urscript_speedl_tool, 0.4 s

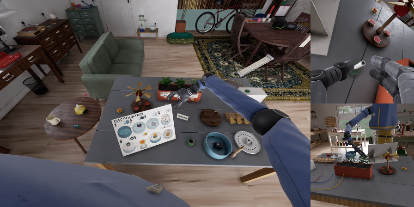R 132 792 715, -69 71 11, -26 -38 89, 34, tips 0 -29 177, 15 28 179, -15 27 178. Base. Camera 1713, 0 75 66, 100 0 0

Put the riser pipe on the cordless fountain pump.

speedl(in_tool([-0.005, 0.001, 0.016, 0.00, 0.00, 0.00]), a=5)
rq_move(202)
set_thumb([0.000, 0.000, 0.000])
set_index([0.000, 0.000, 0.000])
set_middle([0.000, 0.000, 0.000])
set_base([0.000, 0.000, 0.000])
